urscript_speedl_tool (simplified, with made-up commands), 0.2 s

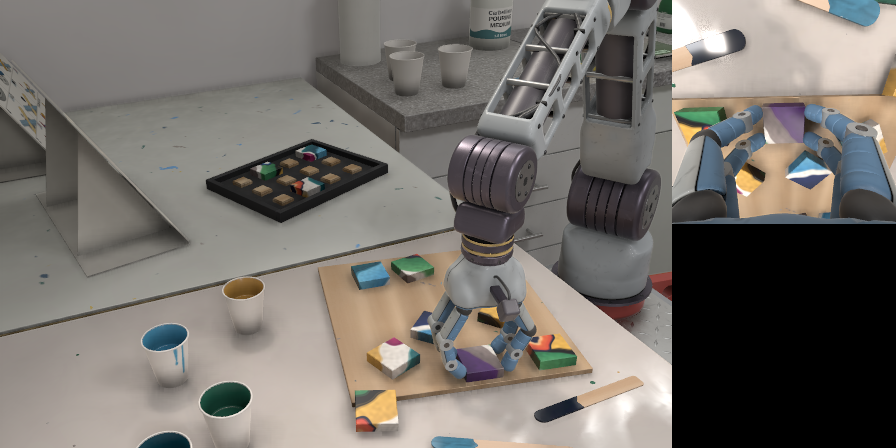R 157 559 688, -1 100 0, -99 -1 -16, 45, tips 18 -31 147, 18 31 146, -18 30 146, -18 -30 146. Camera 1484, -2 47 88, 100 5 0

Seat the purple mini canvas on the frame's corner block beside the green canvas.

speedl(in_tool([-0.024, 0.012, -0.091, 0.00, 0.00, 0.02]), a=5)
rq_move(195)
set_thumb([0.000, 0.003, -0.005])
set_index([0.000, 0.000, 0.000])
set_middle([0.000, 0.000, 0.000])
set_ring([0.000, 0.000, 0.000])
